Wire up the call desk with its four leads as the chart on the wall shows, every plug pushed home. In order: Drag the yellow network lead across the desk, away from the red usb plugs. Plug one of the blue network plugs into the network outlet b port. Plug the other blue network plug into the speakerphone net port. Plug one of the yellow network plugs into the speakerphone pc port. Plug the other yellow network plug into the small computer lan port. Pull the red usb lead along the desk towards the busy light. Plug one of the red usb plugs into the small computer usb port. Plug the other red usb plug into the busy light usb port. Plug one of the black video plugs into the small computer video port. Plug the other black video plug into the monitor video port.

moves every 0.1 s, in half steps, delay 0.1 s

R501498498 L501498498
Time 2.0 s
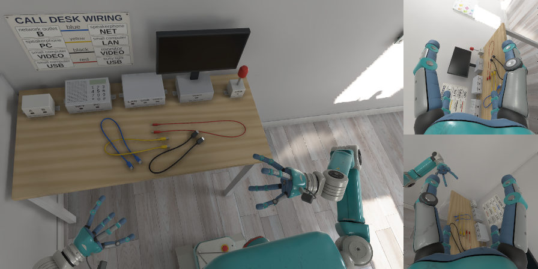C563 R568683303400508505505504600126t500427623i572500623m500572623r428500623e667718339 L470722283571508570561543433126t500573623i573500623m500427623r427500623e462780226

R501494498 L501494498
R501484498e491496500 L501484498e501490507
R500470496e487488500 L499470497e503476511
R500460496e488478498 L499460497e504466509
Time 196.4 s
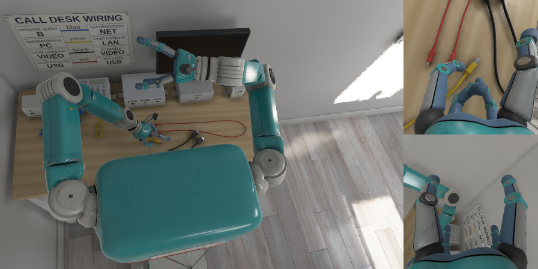C563 R486641363401508507507504600126t500427623i572500623m500572623r428500623e579686394 L489789382553585505581451468062t500593611i522500623m500517579r479500623e425682363

Lt500453513r511500499
Lt500455504r507500499
Lt500460497r504500499
Lt500472496
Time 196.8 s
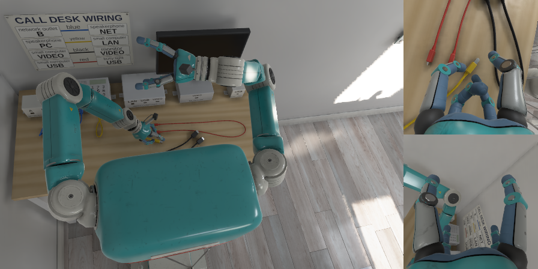C563 R486641363401508507507504600126t500427623i572500623m500572623r428500623e579686394 L489789382553585505581451468013t500543627i520500623m500517579r490500624e425682363

hold
hold
hold
L501506494509500495500
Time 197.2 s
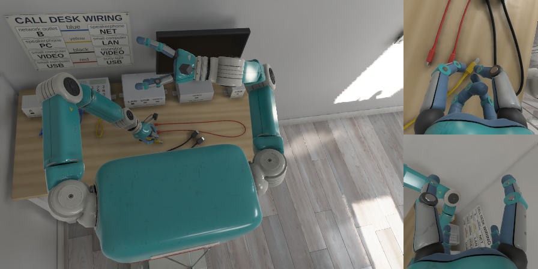C563 R486641363401508507507504600126t500427623i572500623m500572623r428500623e579686394 L489789382553585505581451468000t500516624i520500623m500517579r491500623e425682363

L503514492516500489500
L503518492519500485500
L503518492518500487500
L503516496514500490500
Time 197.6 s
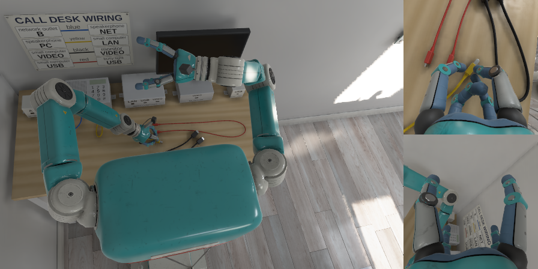C563 R486641363401508507507504600126t500427623i572500623m500572623r428500623e579686394 L489792381559580513578449464000t500515623i520500623m500517579r492500623e417690361

L500514498509500493500
hold
L500500500502500498500
hold
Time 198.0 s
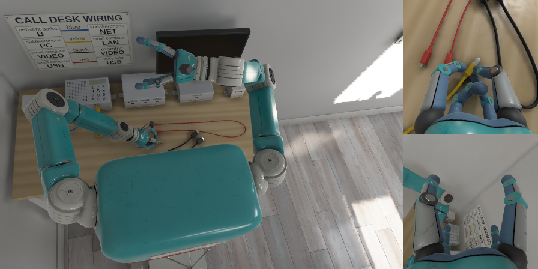C563 R486641363401508507507504600126t500427623i572500623m500572623r428500623e579686394 L490795380563576518575447460000t500515623i520500623m500517579r492500623e412698358

L500498498
Li493500500r503500499
hold
hold
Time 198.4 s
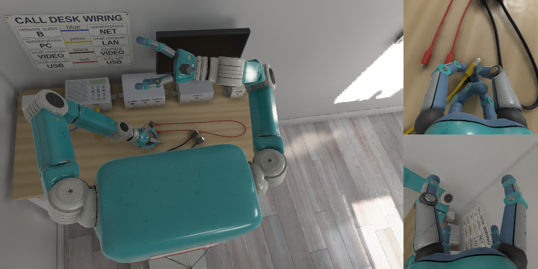C563 R486641363401508507507504600126t500427623i572500623m500572623r428500623e579686394 L490795380563575518575447460000t500515623i519500623m500517579r492500623e411699358

Li496500500r502500499
Li494500499r504500498
Li491500498r505500498
Li490500497r507500497
Li488500495r508500496
Li488500494r509500495
Li488500492r509500494
hold
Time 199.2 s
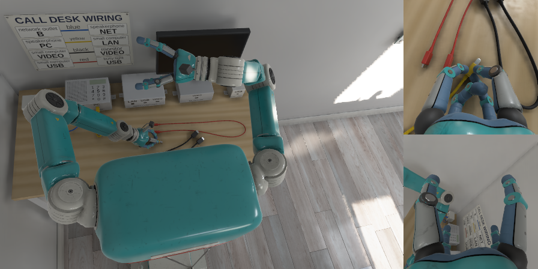C563 R486641363401508507507504600126t500427623i572500623m500572623r428500623e579686394 L490795380563575519575447460000t500515623i514500624m500517579r494500623e411699358

hold
L500500500489500502500
L502498502477502506500
L501498504470502507500
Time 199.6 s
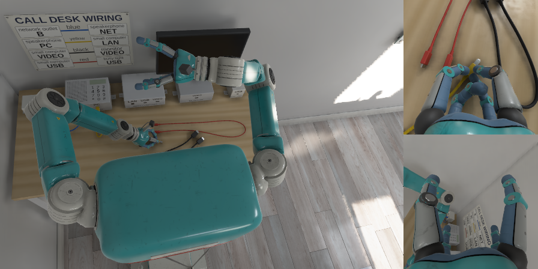C563 R486641363401508507507504600126t500427623i572500623m500572623r428500623e579686394 L490794381563577515575446462000t500515623i512500622m500517579r495500622e412698359

L503498505468500507500
L501498504466500508500i501500502r500500501
L501498504466500508500i502500503
L503498505466500508500i503500504
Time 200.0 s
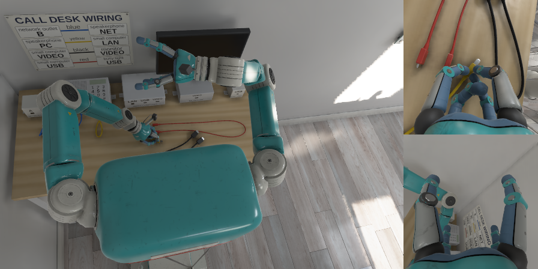C563 R486641363401508507507504600126t500427623i572500623m500572623r428500623e579686394 L490794382558581496578443475000t500515623i513500623m500517579r495500622e422691363

L503498505466500507500i503500503e553496511
L503498505466500507500i500500501
L505498507468502507500i497500498r501500499
L505498507468502509500i494500496e534534504
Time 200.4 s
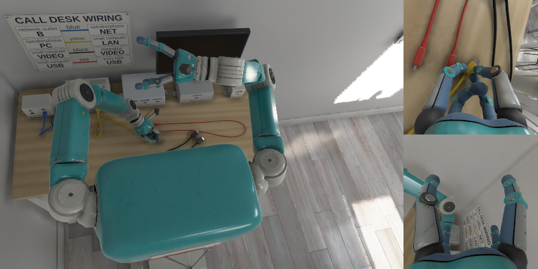C563 R486641363401508507507504600126t500427623i572500623m500572623r428500623e579686394 L490794383554581476581443489000t500515623i517500626m500517579r494500623e433690365

L503498507468500509500i494500495r502500498
L501498506468500507500i495500495r504500497e523550498
L501500506468500507500i497500496r504500496
L501502506470500507500i499500498r506500496e526564490
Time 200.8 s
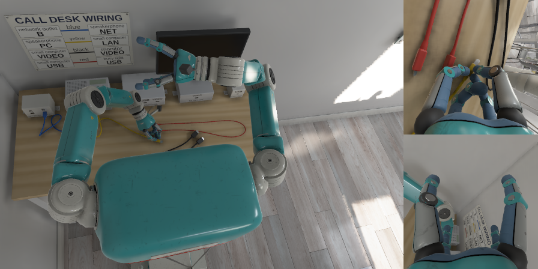C563 R486641363401508507507504600126t500427623i572500623m500572623r428500623e579686394 L491793384549575456585447503000t500515623i511500621m500517579r493500622e439698365

L501502504477500506500i501500500r508500496
L500504502485500504500
hold
hold
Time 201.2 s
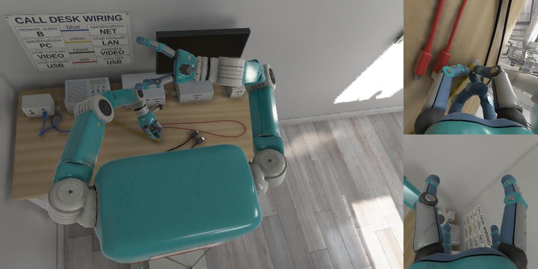C563 R486641363401508507507504600126t500427623i572500623m500572623r428500623e579686394 L491793385546570446587451510000t500515623i512500622m500517579r495500622e444708363

L498502498
hold
L498500498502500498500i500500502r498500502
L500502500511500498500r496500503e476494500
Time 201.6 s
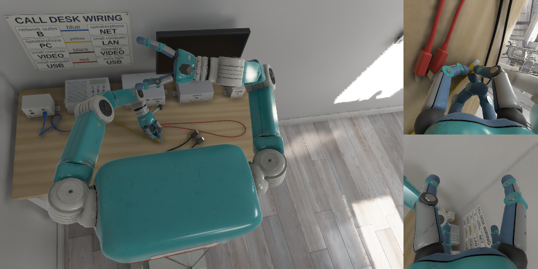C563 R486641363401508507507504600126t500427623i572500623m500572623r428500623e579686394 L491793385546570446587451510000t500515623i514500622m500517579r497500621e444708363

L500502502519500495500i499500503r494500504
L502500500523500494500i498500502r494500503
L502498500523500494500i499500500r498500501
L502498500515500496500i499500498r504500497
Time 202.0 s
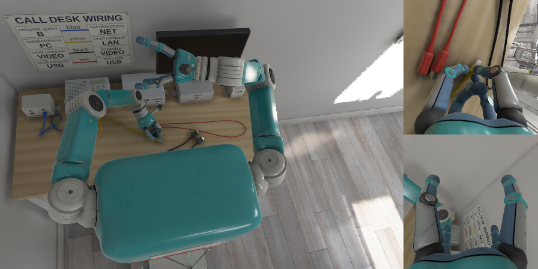C563 R486641363401508507507504600126t500427623i572500623m500572623r428500623e579686394 L491794385548576456585447503000t500515623i513500625m500517579r490500625e438704364

Li500500498r507500496
Lr507500496
hold
hold
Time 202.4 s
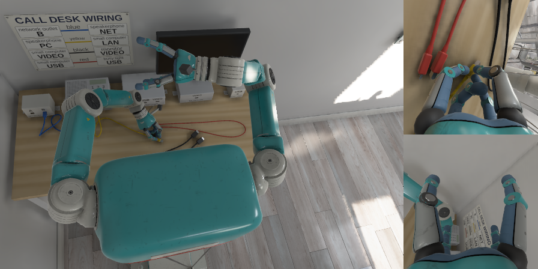C563 R486641363401508507507504600126t500427623i572500623m500572623r428500623e579686394 L491794385549577459584446500000t500515623i513500623m500517579r490500624e436702364

hold
hold
hold
hold
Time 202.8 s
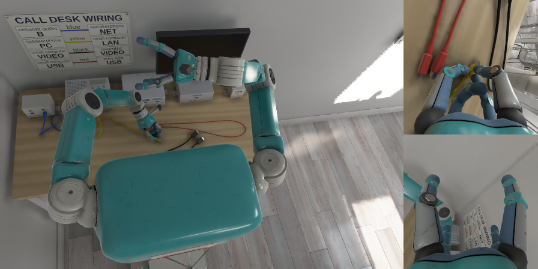C563 R486641363401508507507504600126t500427623i572500623m500572623r428500623e579686394 L491794385549577459584446500000t500515623i513500623m500517579r491500624e436702364

Lt500497500
hold
Lt500497500
hold
hold
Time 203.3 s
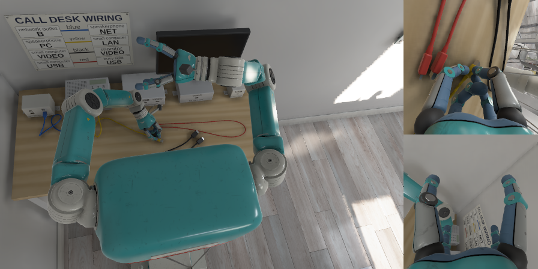C563 R486641363401508507507504600126t500427623i572500623m500572623r428500623e579686394 L491794385549577459584446500000t500512623i513500623m500517579r491500624e436702364

hold
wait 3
L500500502505502509500
L502500500507506519500
L504500499506510525500
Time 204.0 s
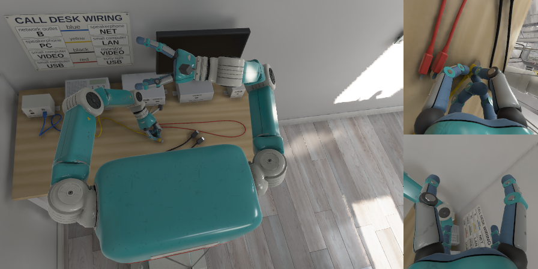C563 R486641363401508507507504600126t500427623i572500623m500572623r428500623e579686394 L491794386546579460586450499000t500512623i513500623m500517579r491500623e437701365

L504500499506510527500e542478503
L504500499507510530500e538486502
L502500498507512530500
L503500496507512530500e543490499
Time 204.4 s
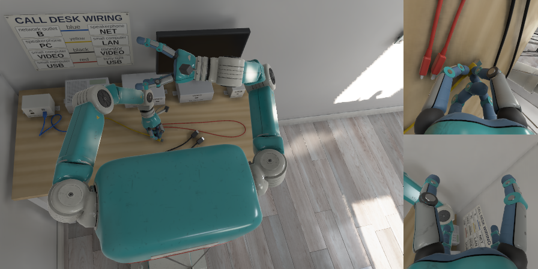C563 R486641363401508507507504600126t500427623i572500623m500572623r428500623e579686394 L492793386526588461594468490000t500512623i513500623m500517579r494500622e445696365

L505500497507510530500e541498499
L505502497508510526500
L503504496507508521500
L499504496504504515500
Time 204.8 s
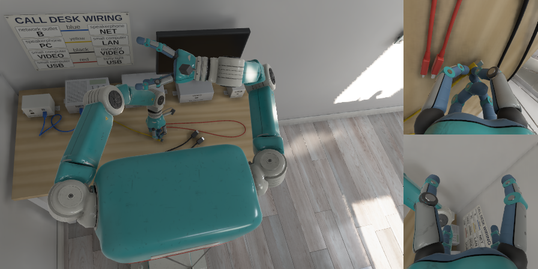C563 R486641363401508507507504600126t500427623i572500623m500572623r428500623e579686394 L492793386505593464597487482000t500511623i513500623m500517579r495500621e454694365

hold
hold
hold
Lt500501501
hold
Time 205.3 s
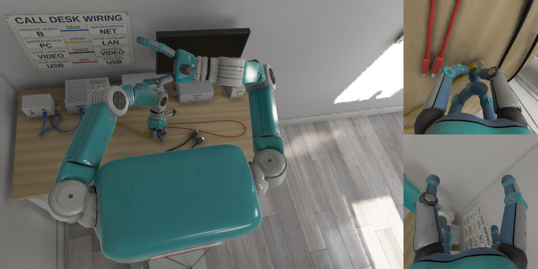C563 R486641363401508507507504600126t500427623i572500623m500572623r428500623e579686394 L492793386501594465598491481000t500511622i513500623m500517579r495500621e457693365

Lt500502502
hold
Lt500503502
L498506498
Lt500504502
Lt500504502
Lt500505502
hold
L499504496
hold
L501502496
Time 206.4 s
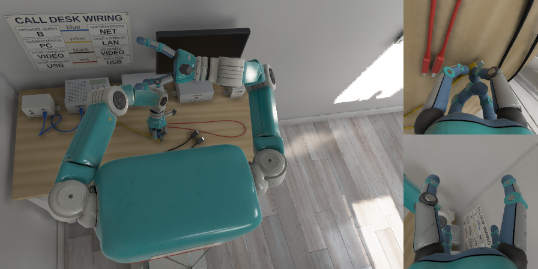C563 R486641363401508507507504600126t500427623i572500623m500572623r428500623e579686394 L492793386501594465598492481000t500511623i513500623m500517579r495500621e457693365

hold
Lt500503502
Lt500503501r497500501
Lt500502501r488500501
Lr487500502
Lt500502501
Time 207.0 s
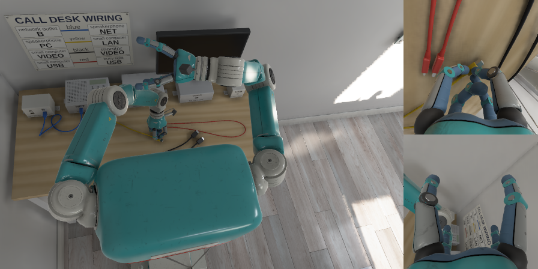C563 R486641363401508507507504600126t500427623i572500623m500572623r428500623e579686394 L492793386501594465598492481000t500511623i513500623m500517579r490500622e457693365

hold
Lt500501502
hold
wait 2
Lt500504501
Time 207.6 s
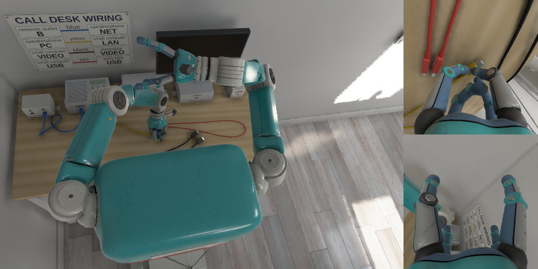C563 R486641363401508507507504600126t500427623i572500623m500572623r428500623e579686394 L492793386501594465598492481000t500510623i513500623m500517579r482500623e457693365

Lt500505501
Lt500506500
Lt500506501
Li505500500
Lt500503502
Lt500501502
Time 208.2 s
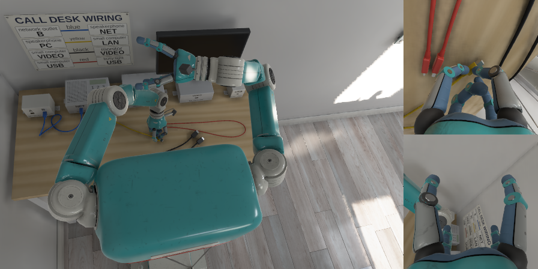C563 R486641363401508507507504600126t500427623i572500623m500572623r428500623e579686394 L492793386501594465598492481000t500513622i514500623m500517579r482500623e457693365

Lt500498502
Lt500497502
Lt500496502
Lt500497501
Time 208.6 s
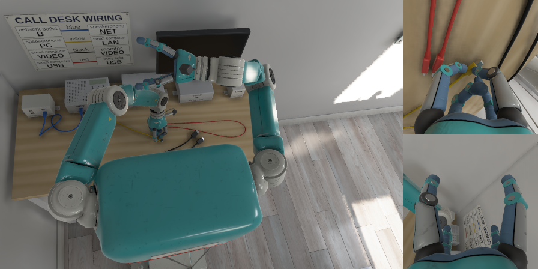C563 R486641363401508507507504600126t500427623i572500623m500572623r428500623e579686394 L492793386501594465598492481000t500511623i518500623m500517579r482500623e457693365

Lt500499500
Lt500503498
Lt500507497
Lt500510497
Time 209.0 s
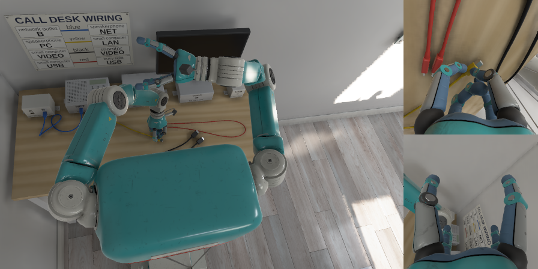C563 R486641363401508507507504600126t500427623i572500623m500572623r428500623e579686394 L492793386501594465598491481000t500508623i518500623m500517579r482500623e457693365

Lt500511498
Lt500508501
Lt500500503
Lt500494503
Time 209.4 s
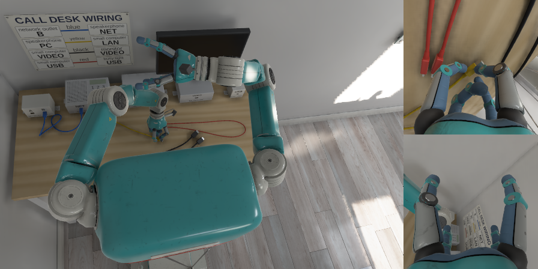C563 R486641363401508507507504600126t500427623i572500623m500572623r428500623e579686394 L492793386501594465598492481000t500519620i518500623m500517579r482500623e457693365

Lt500489502
Lt500485500
Lt500484498
hold
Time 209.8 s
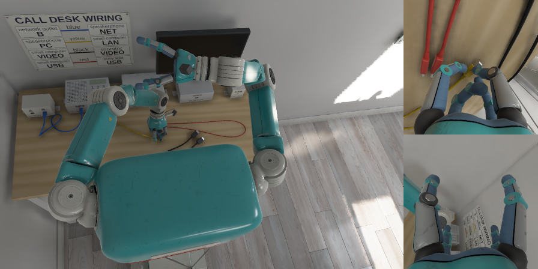C563 R486641363401508507507504600126t500427623i572500623m500572623r428500623e579686394 L492793386501594465598492481000t500510624i518500623m500517579r482500623e457693365

L496502499500500498500t500497498
L496500499502500488500t500508500
L496502497504500478500t500515499
L494502499505500472500t500515498
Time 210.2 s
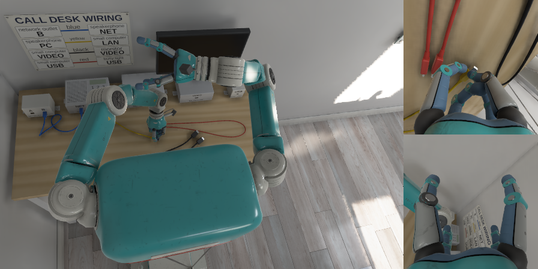C563 R486641363401508507507504600126t500427623i572500623m500572623r428500623e579686394 L492793386504594466597488480000t500502622i518500623m500517579r482500623e455693365

L494500499505500468500t500516497
L496500499505500468500t500514499
L496500497503500468500t500502503
L496500497504498466500t500493504
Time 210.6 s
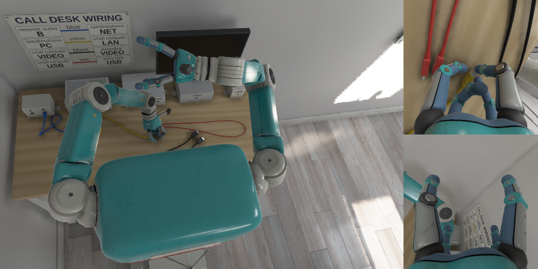C563 R486641363401508507507504600126t500427623i572500623m500572623r428500623e579686394 L492794386525592469592468479000t500521619i518500623m500517579r482500623e442694366

L496500499506498466500t500489503
L496500499505500468500t500492501
L496502499505500468500
L496502499503498468500t500498500
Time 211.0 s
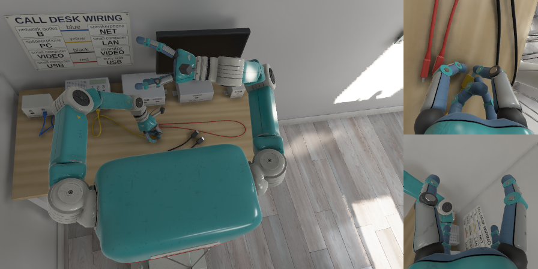C563 R486641363401508507507504600126t500427623i572500623m500572623r428500623e579686394 L491795386547584472582447478000t500514623i518500623m500517579r482500624e428701363

L496502499503498468500
L496500499505500472500
L496500497506500479500
hold
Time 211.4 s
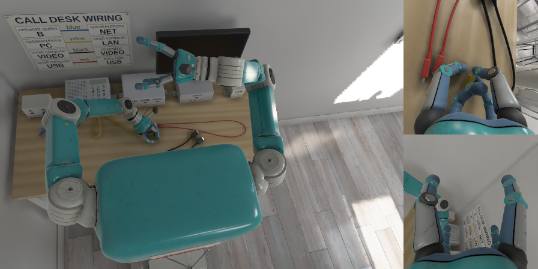C563 R486641363401508507507504600126t500427623i572500623m500572623r428500623e579686394 L491795386565571474568430477000t500512624i518500623m500517579r482500624e418711358

L500498498
hold
hold
L496496497501490506500
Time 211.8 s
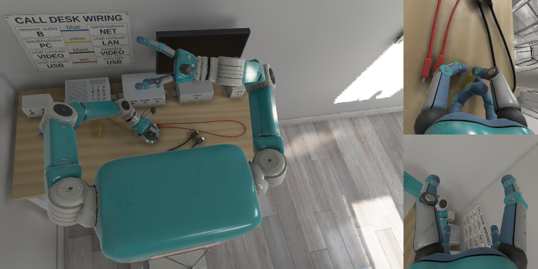C563 R486641363401508507507504600126t500427623i572500623m500572623r428500623e579686394 L491796385568569475564427476000t500512624i518500623m500517579r482500624e416713357

L494496497504482515500
L493496495505480519500
L493496495503482517500
L494496497502488511500t500499499
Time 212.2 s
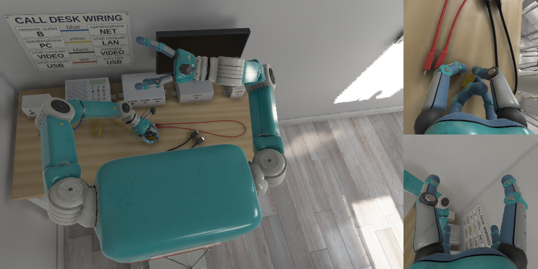C563 R486641363401508507507504600126t500427623i572500623m500572623r428500623e579686394 L490795385564575484573434482000t500512624i518500623m500517579r482500624e415707358

hold
Lt500498498
Lt500498498
Lt500498499
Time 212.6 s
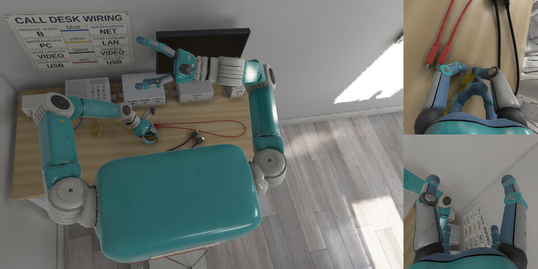C563 R486641363401508507507504600126t500427623i572500623m500572623r428500623e579686394 L489795385562578488576437485000t500511623i518500623m500517579r482500624e415703359

hold
Lt500499501
Lt500503501i485500496r516500495
Lt500502502i482500493r518500493
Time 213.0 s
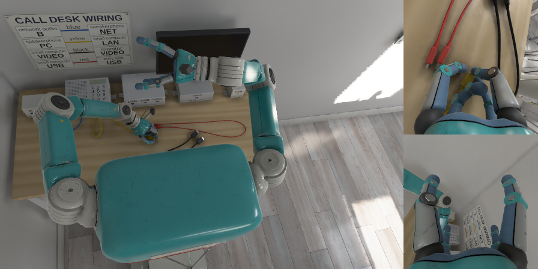C563 R486641363401508507507504600126t500427623i572500623m500572623r428500623e579686394 L489795385562578488576437485000t500510622i518500623m500517579r482500623e415704359

Lt500503502i482500493r518500493
Lt500501501i481500490r519500489
Li481500488r520500487
Lt500498499
Lt500496498
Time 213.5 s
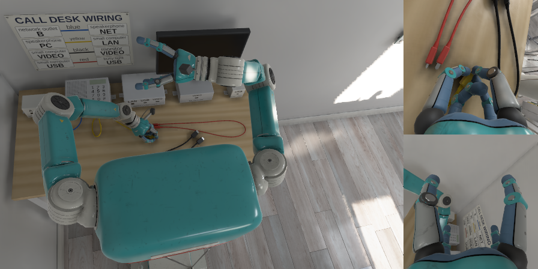C563 R486641363401508507507504600126t500427623i572500623m500572623r428500623e579686394 L489795385562578488576437485000t500513624i510500622m500517579r490500622e415704359

Lt500495497
Lt500495496
hold
hold
hold
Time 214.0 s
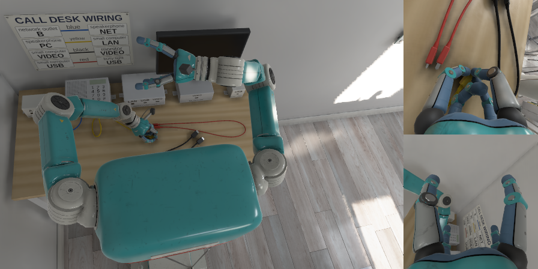C563 R486641363401508507507504600126t500427623i572500623m500572623r428500623e579686394 L489795385562578488576437485000t500509621i510500622m500517579r490500622e415704359

Lt500509501
Lt500524502
Lt500534505
Lt500540503
Lt500540497
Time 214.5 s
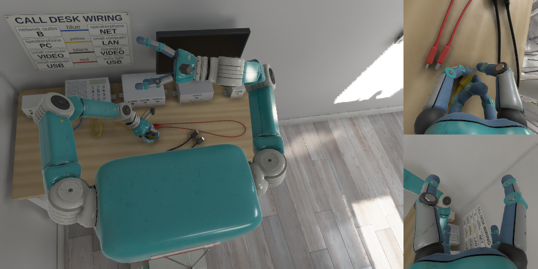C563 R486641363401508507507504600126t500427623i572500623m500572623r428500623e579686394 L489795385562578488576437485000t500529624i510500622m500517579r490500622e415704359

Lt500533494
Lt500525493
Lt500515496
Lt500511496
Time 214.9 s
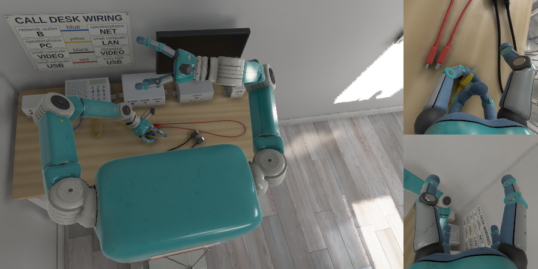C563 R486641363401508507507504600126t500427623i572500623m500572623r428500623e579686394 L489795385562578488576437485041t500572620i510500622m500517579r490500622e415704359

Lt500510496
Lt500509496
hold
hold
